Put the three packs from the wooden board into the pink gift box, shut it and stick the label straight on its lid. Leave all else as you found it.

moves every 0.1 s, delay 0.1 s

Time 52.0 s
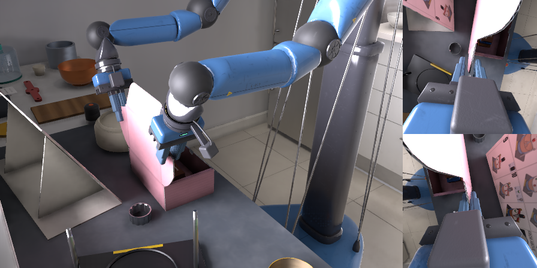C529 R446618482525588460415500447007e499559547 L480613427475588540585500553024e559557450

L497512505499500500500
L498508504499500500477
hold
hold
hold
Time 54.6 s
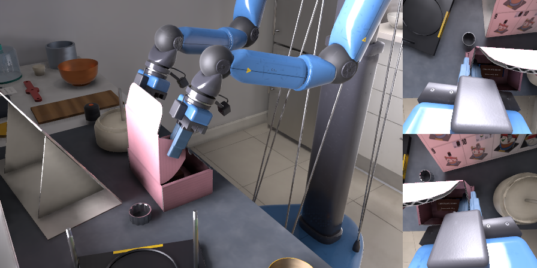C529 R455618481459586470440500580007e532577557 L481618438455586477455500589007e582577477

R510506503491509512500 L508506507494491513500
R510507505490505515500 L509508507492495515500
R510509506490502516500 L510509506490498517500
R509509506490501516500 L510510506490499517500
R508509506491501515500 L509510505491499515500
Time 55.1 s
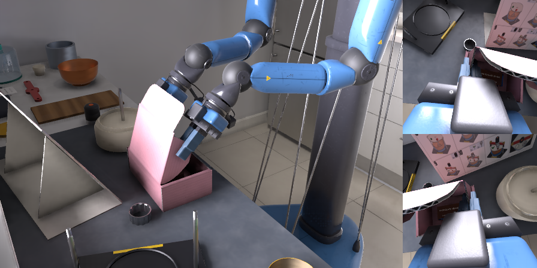C529 R460622483435566462450501587007e544581568 L485622442437566459444499583007e598581484

R508509505492500514500 L508509504492500514500
R506508504492500512500 L507509503492500512500
R505507503493500510500 L506508502493500510500
R503506503495500509500 L504506501494500509500
R503506502496499507500 L504506501495500507500
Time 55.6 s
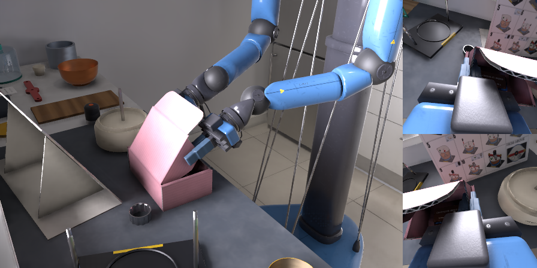C529 R464626485422542454450502586007e551582577 L489626444424543451445499583007e609582487

R503505502496499506500 L503505501496501506500
R502504502497499506500 L503505501496501506500
R502504502498499506500 L503504500496501505500
R501504502498499505500 L502504500496501504500
R501503502498499505500 L502503500496501503500
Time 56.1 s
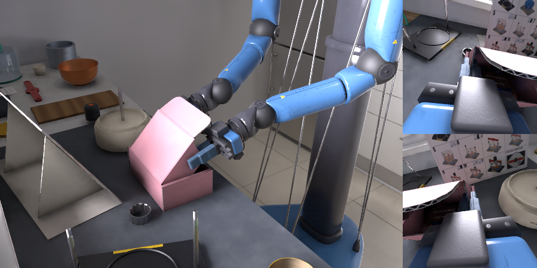C529 R465629486419530450448500585007e552582579 L490629445419530450447500585007e611582487

R501502501499499504500 L502503500497501503500
R501502501500499502500 L501502500498501502500
R500501500500499501500 L501501500499501501512
R500500500
hold
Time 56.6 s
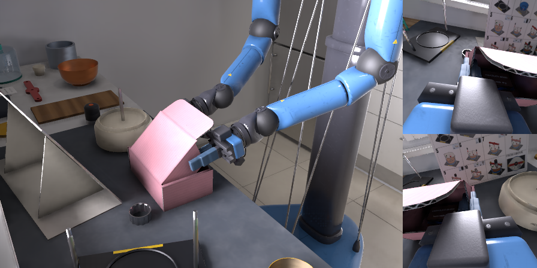C529 R465630486418524448446498584007e552582579 L491630445417525450449502586007e611582487

R500500500500500500500
hold
hold
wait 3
L504498503
L509497506
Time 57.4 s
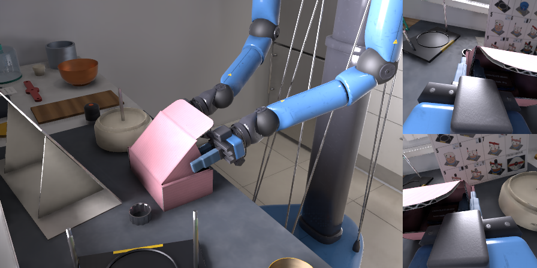C529 R465630486418524448446498584007e552582579 L491630445417525450449502586019e611582487

L517495510
L523492514500499500500
L527491515
L527491513500499499500
L524492507503498496500
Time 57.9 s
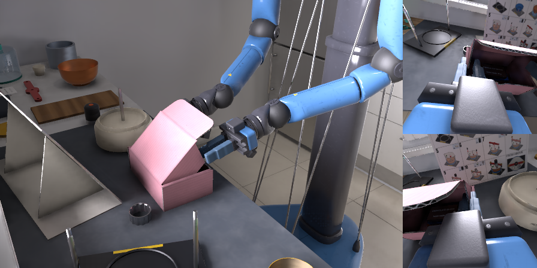C529 R465630486418524448446498584007e551582579 L501627451417525450448502586019e623581488

L519493500505498493500
L513494494506498490500
L510495489508498489481
L507495488508500488500
L504494487507503487500
